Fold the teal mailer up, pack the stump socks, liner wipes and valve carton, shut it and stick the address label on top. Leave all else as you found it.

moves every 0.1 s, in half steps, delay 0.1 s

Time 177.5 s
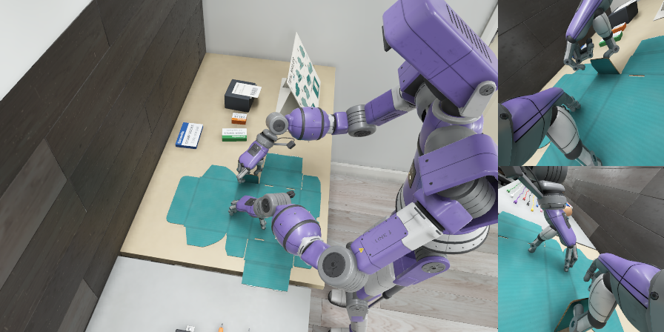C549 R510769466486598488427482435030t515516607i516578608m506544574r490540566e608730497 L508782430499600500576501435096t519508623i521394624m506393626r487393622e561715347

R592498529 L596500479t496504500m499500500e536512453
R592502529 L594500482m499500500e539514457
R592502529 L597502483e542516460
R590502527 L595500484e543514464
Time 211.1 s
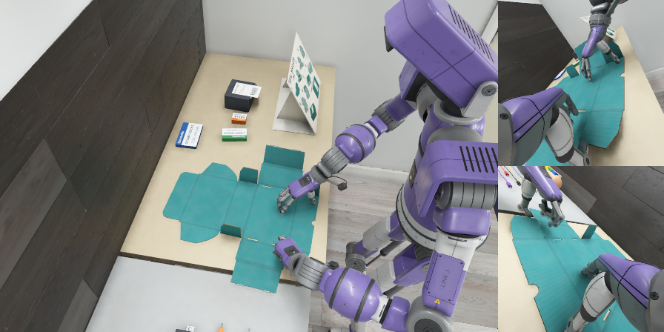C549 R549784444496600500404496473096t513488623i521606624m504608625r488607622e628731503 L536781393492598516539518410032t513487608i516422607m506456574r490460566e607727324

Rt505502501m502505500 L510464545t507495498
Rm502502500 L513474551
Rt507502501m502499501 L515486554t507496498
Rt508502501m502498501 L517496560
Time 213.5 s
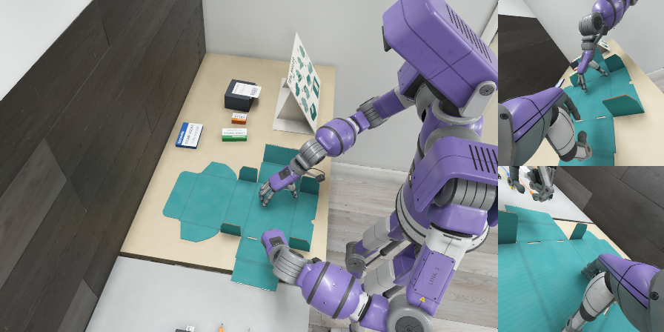C549 R530782450500600500404500473096t516489623i521606624m504605625r488607622e613729503 L521768387496598517522518404011t517472606i518435607m506457574r490460566e591722323

R496536503t499499500m500502500 L431508421500512500500t500501500i500500501m499500500r500500501
R506526501 L434522424500512500500t500498500i500503500m499500500r500500499
Rm500504501 L450552444498512498500t500501501i500498501m500500502r500500502
Rm500504501 L471586471498510498500t500500501r500500501
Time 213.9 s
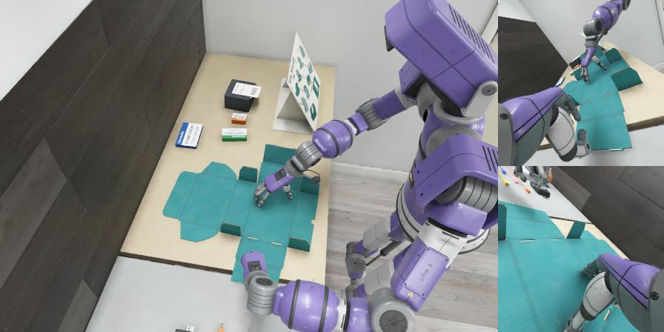C549 R529784450497600499404497473096t515488623i521606624m504603625r488607622e613729502 L508773371498598519513519403008t517470606i518437607m506457573r490460565e579718327

Rm500506501 L490578492498508500500i500498501
L498536498
Rm500507501
Rm501508501
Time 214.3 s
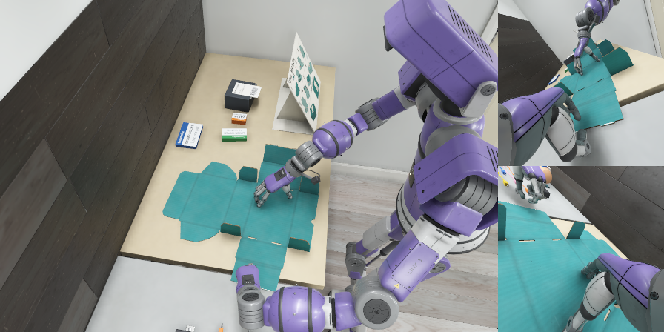C549 R529784450497600499404497473096t515488623i521606624m504603625r488607622e613729502 L507783370498598518509518402010t517471606i518435608m506457574r490460566e576719333

hold
Rm501509500
Rm500510500
Rm500511500 L498502498
hold
Rm500509500
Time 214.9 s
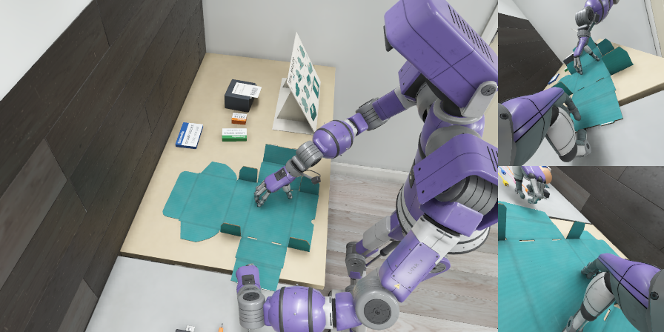C549 R529784450497600499404496473096t515488623i521606624m504607625r488607622e613729502 L507783370498598518509518402010t517471606i518435608m506457574r490460566e576720332

Rt501500500 L498502500
hold
Rt501501500 L498506502
Rm500499500 L500524512
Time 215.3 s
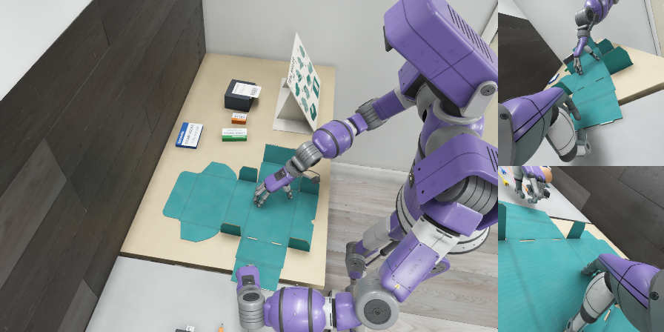C549 R529784450497600499404497473096t515487623i521606624m504614625r488607622e613729502 L507783370498598518510518402010t517471606i518435608m506457574r490460566e576720333

Rm500497501 L501538520
Rt501502501m501495501 L502526524500498500500
Rt501503502 L502508524
Rm500493502 L505504519
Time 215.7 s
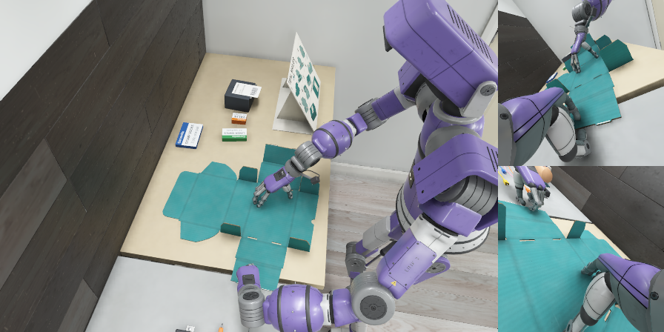C549 R529784450498600499404498473096t515486622i521606624m504614624r488607622e613729502 L508788374498598518510518402010t517471606i518435608m506457574r490460566e576722336

Rm500491502 L502502514
Rm500490502 L502494514t501500500
Rm501489502 L503484516
Rt502504502m501488503 L503472518
